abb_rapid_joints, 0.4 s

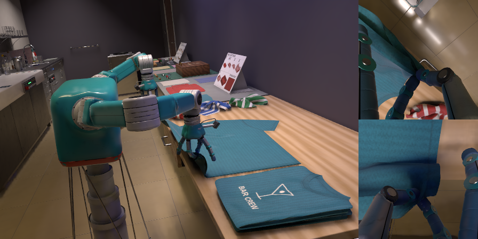R joints 77 83 -71 122 -84 82 12, 391 -324 884, 0 1 -100, -72 -70 0, 0, tips 0 -6 120, 76 0 122, 0 6 118, -75 0 122. L joints 91 70 -60 139 -68 93 -91, 294 211 976, 0 1 -100, -100 1 0, 0, tips 0 6 121, 83 0 119, 0 -6 121, -75 0 122. Torso joints 357. Base. Camera 173 -1403 1357, 15 95 -29, 98 -19 -11
T_ROB_R: MoveAbsJ [76.7,83.0,-71.2,122.4,-84.0,81.9,11.9], vmax, fine, tool0;
T_ROB_R: g_MoveTo 0.0;
T_ROB_R: Set_thumb [0.0,-6.2,119.9];
T_ROB_R: Set_index [75.5,0.0,122.1];
T_ROB_R: Set_middle [0.0,5.5,118.5];
T_ROB_R: Set_ring [-75.2,0.0,122.0];
T_ROB_L: MoveAbsJ [91.1,70.4,-59.6,138.5,-68.4,93.1,-90.6], vmax, fine, tool0;
T_ROB_L: g_MoveTo 0.0;
T_ROB_L: Set_thumb [0.0,5.5,121.0];
T_ROB_L: Set_index [83.0,0.0,118.8];
T_ROB_L: Set_middle [0.0,-6.3,120.7];
T_ROB_L: Set_ring [-75.3,0.0,121.7];
Set_torso [357.2];
Set_base [0.0,0.0,0.0];

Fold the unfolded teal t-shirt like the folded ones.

T_ROB_R: MoveAbsJ [76.7,83.2,-71.2,122.3,-83.9,82.0,11.6], vmax, fine, tool0;
T_ROB_R: Set_thumb [0.0,15.3,102.8];
T_ROB_R: Set_index [76.0,0.0,121.3];
T_ROB_R: Set_middle [0.0,-22.6,92.9];
T_ROB_R: Set_ring [-75.2,0.0,122.1];
T_ROB_L: MoveAbsJ [91.6,69.5,-59.6,136.3,-68.4,93.9,-91.7], vmax, fine, tool0;
T_ROB_L: Set_thumb [0.0,-17.9,101.3];
T_ROB_L: Set_index [84.7,0.0,117.6];
T_ROB_L: Set_middle [0.0,26.6,88.8];
T_ROB_L: Set_ring [-75.1,0.0,121.4];
Set_base [-0.2,0.0,0.0];
